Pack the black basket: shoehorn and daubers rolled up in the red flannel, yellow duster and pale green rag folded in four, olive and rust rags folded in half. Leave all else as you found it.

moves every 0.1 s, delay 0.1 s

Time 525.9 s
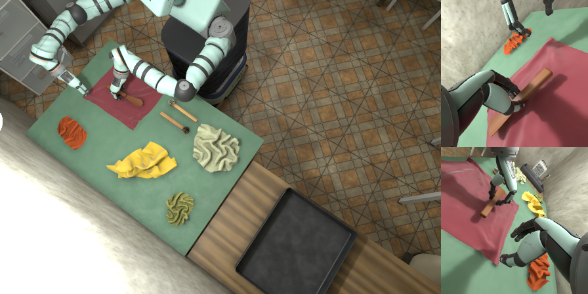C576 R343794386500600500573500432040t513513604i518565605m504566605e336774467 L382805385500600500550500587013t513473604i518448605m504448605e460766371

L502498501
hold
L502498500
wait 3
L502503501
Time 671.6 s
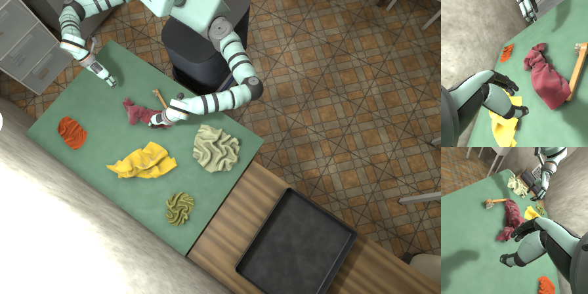C576 R378786390500600500570500429040t513513605i518566605m503566605e337771467 L438787339499600500600501504036t513485605i518436605m504436605e527755368

R524499483 L531505479500509499500
R525500482 L530508480500508500500
R525500483 L527509482500508500500
R522501485 L525509484499507499500e500504499
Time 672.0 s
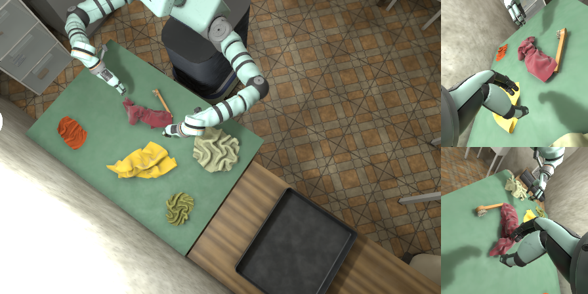C576 R389786381500600501570501429040t513513605i518566605m503566605e343770457 L451790329499600500600501490036t513485605i518436605m504436605e531758369

R519500488 L520507487499506499500e499502499
R516500491 L517506490500505499500
R509500494 L511504494
L504500498500501500500
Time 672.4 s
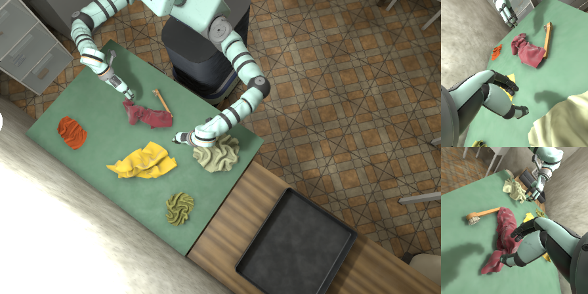C576 R396787376500600500570500429040t513513605i518566605m503566605e347770452 L459794324500600500599500483036t513485605i518436605m504436605e532758369

hold
R500498502
hold
hold
L499498502
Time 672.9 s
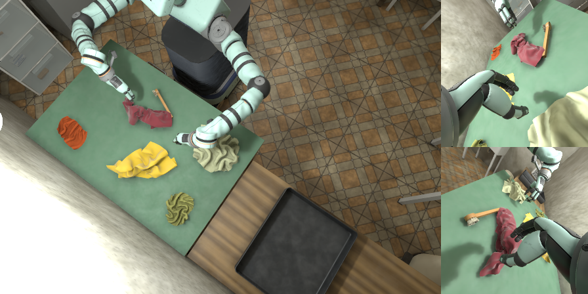C576 R396787376500600500570500429040t513513605i518566605m503566605e347770452 L459794324500600500598500483036t513485605i518436605m504436605e532758369

R499498502 L498498503
hold
hold
hold
R494499506 L492498509500498500500t500501500i500499500m500499500
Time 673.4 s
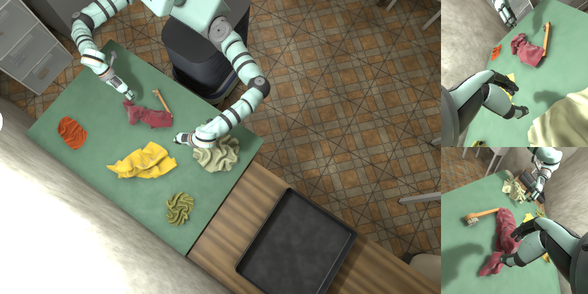C576 R396787376500600500570500429040t513513605i518566605m503566605e347770452 L458794324500600500598500483036t513485605i518436605m504436605e532758369

R488499510 L483498516499496500500
R484498512 L478497520499495500500
R483498512 L477497523500494500500
R483499511 L477499523500494500500
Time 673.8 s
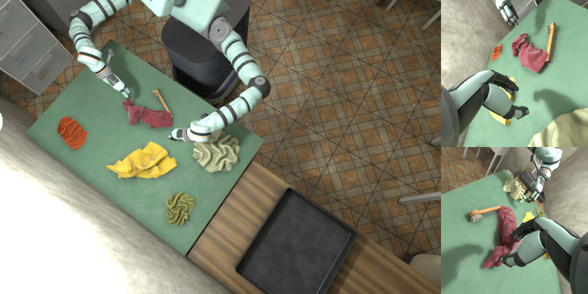C576 R390787380500600500570500429040t513513605i518566605m503566605e343770457 L451794331500600499599500489038t513486605i518435605m504435605e532758370

R483498512 L477500522500494500500
R481499513 L479501520500495501500
R478500514 L482503518500496501500
R475501516 L485506515
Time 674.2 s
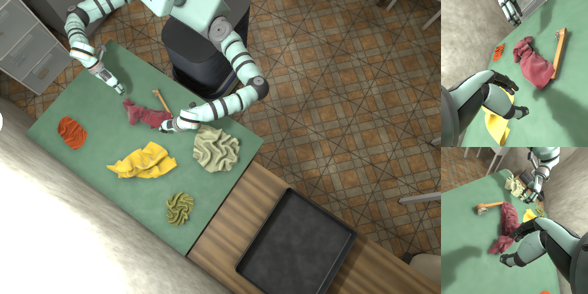C576 R382787385500600500570500429040t513513605i518566605m503566605e339771464 L441795340500600499600500497038t513486605i518435605m504435605e530758369

R473502517 L488507512500499500500e492501496
R473502517 L489508510
R473501517 L490508509
R474502516 L491508509
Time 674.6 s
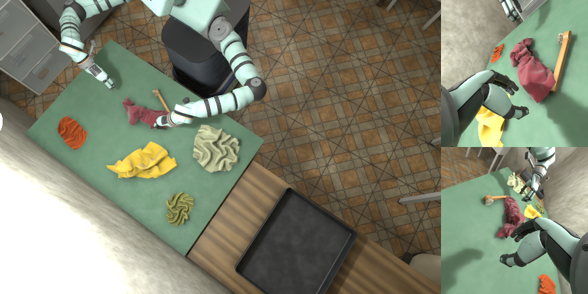C576 R370789392500600500570500429040t513513605i518566605m503566605e334773473 L436799344500600499600500499038t513486605i518435605m504435605e528758367

R477502515 L491507509500499500500
R480501513 L492506508
R484500510 L494504506
R491500506 L497502504
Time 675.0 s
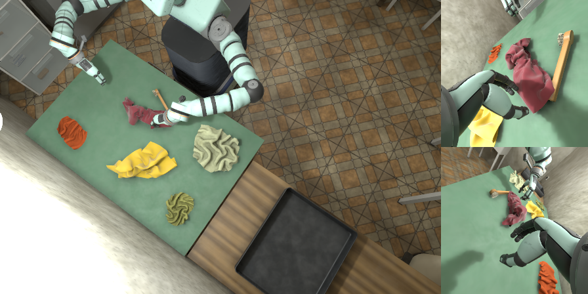C576 R360790398500600500570500429040t513513605i518566605m503566605e331773480 L432802348500600499600500500038t513486605i518435605m504435605e526759366

hold
R500498501
hold
hold
hold
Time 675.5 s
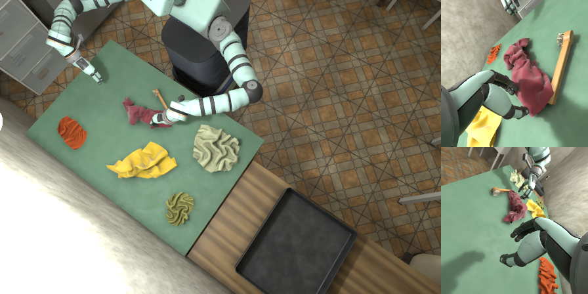C576 R359790398500600500570500429040t513513605i518566605m503566605e331773480 L431803348500600499600500500038t513486605i518435605m504435605e525760366

hold
hold
hold
hold
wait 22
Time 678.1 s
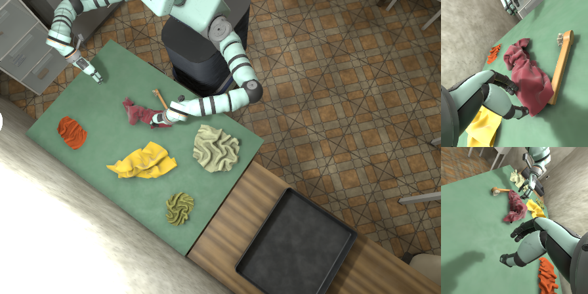C576 R359790398500600500570500429040t513513605i518566605m503566605e331773480 L431803348500600499600500500038t513486605i518435605m504435605e525760366

hold
hold
hold
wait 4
L501504501
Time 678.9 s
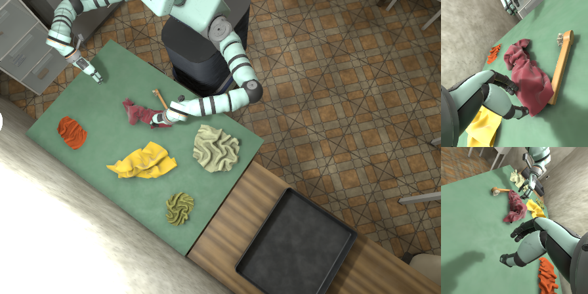C576 R359790398500600500570500429040t513513605i518566605m503566605e331773480 L431803348500600499600500500038t513486605i518435605m504435605e525760366

L500509501
L500510500
L500510500
L501509501
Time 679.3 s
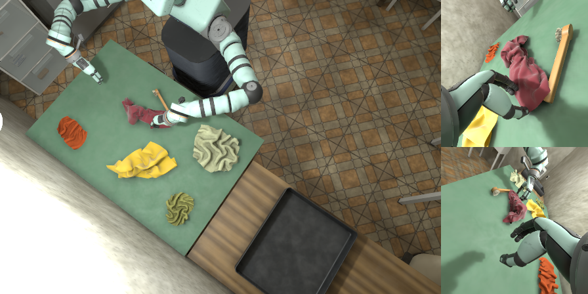C576 R359790398500600500570500429040t513513605i518566605m503566605e331773480 L431808348500600500600500500038t513486605i518435605m504435605e525761366

L501508501
hold
hold
L500500501
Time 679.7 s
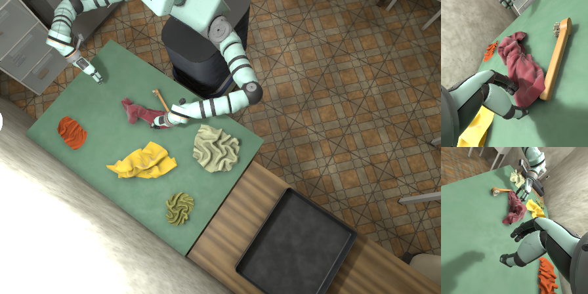C576 R359790398500600500570500429040t513513605i518566605m503566605e331773480 L431810348500600499600500500038t513486605i518435605m504435605e526762366

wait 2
L500500501t500498500i500501500
L499500501t500494500i500505500m500504500
L498500501
L498500501t500495500i500505500m500504500
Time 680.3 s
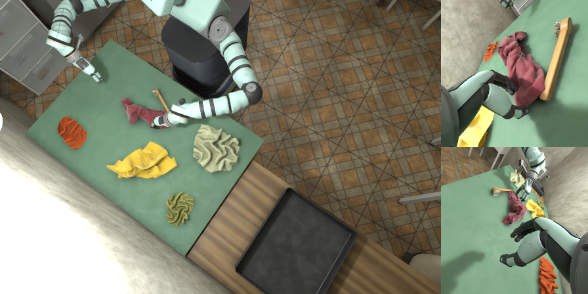C576 R359790398500600500570500429040t513513605i518566605m503566605e331773480 L431810348499600500600501500031t513482605i518439605m504438605e525762366

L498500501t500495500i500505500m500504500
L498500501i500505500m500504500
L498500501t500495500i500505500m500504500
Lt500495500i500505500m500504500
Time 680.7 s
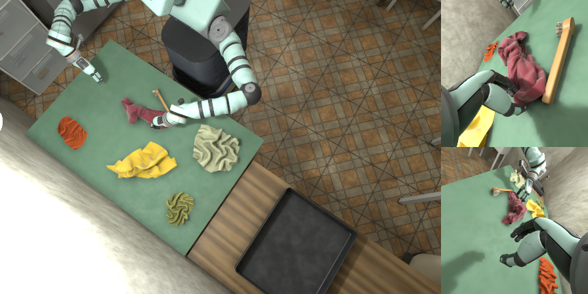C576 R359790398500600500570500429040t513513605i518566605m503566605e331773480 L430810348500600500600500500023t513478605i518443605m504442605e524763365

L499500501i500505500m500504500
L498500501t500495500i500505500m500504500
Lt500495500i500505500m500504500
Lt500495500i500506500m500504500
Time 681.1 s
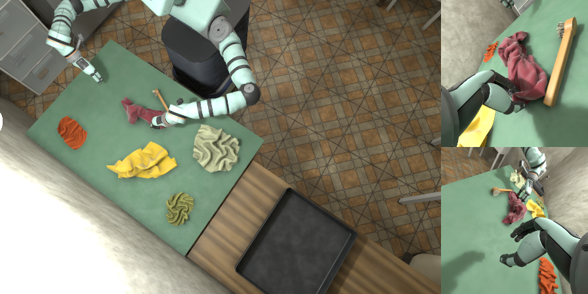C576 R359790398500600500570500429040t513513605i518566605m503566605e331773480 L429810348500600500600500500013t513473605i517448606m504447605e523763365

Lt500495500i500506500m500504501
Lt500494499i500507499m500505500
L501500501t500493499i500508499m500505500
Li500507499m500506500
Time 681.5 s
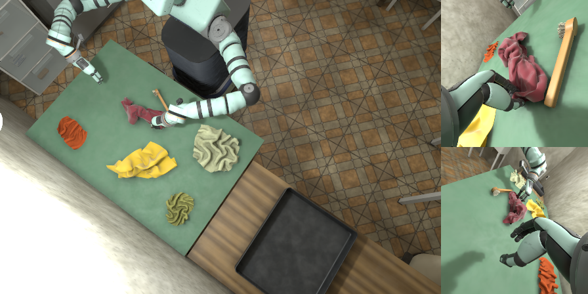C576 R359790398500600500570500429040t513513605i518566605m503566605e331773480 L429810348500600500600500500003t513468605i518453606m504451606e523763365

Lt500495500m500506500
Lt500496500i500502499m500507499
Lt500496499i500504499m500503499
Lt501481493i499513495m500507496
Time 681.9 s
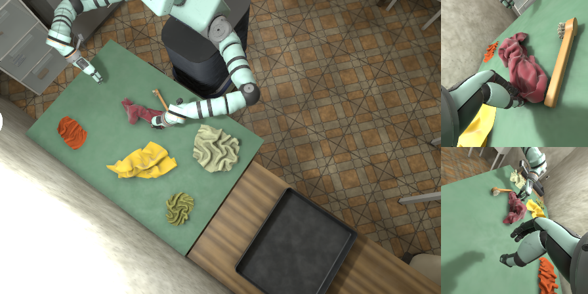C576 R359790399500600500570500429040t513513605i518566605m503566605e331773480 L429810348500600499600500500000t513468606i518456606m503455607e523763365

L501499501t503469485i497521490m501511494
L501498501t505461478i496526486m501515492
L501498501
L501497501
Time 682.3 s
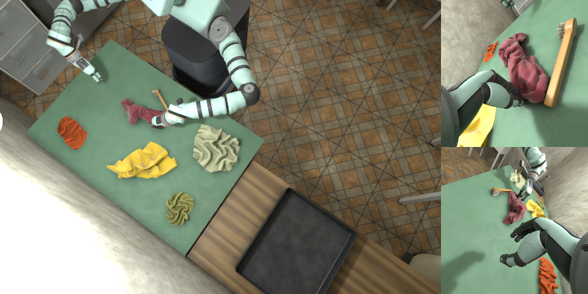C576 R359790398500600500570500429040t513513605i518566605m503566605e331773480 L429810348500600500600500500000t512468606i519458605m504457606e523763365

L499491501i496525486
L498485503
L496483505
L495483506
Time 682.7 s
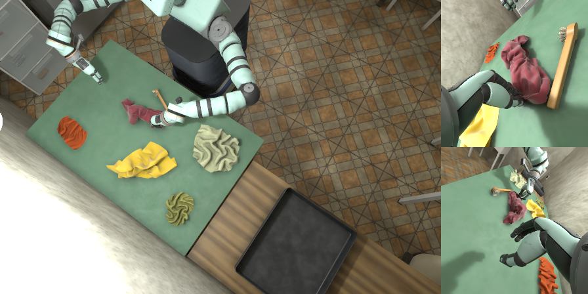C576 R359790398500600500570500429040t513513605i518566605m503566605e331773480 L428806349500600499600500500000t512468606i518458605m504458605e522761365

L494484507
L493485508
L492487508
L491487509
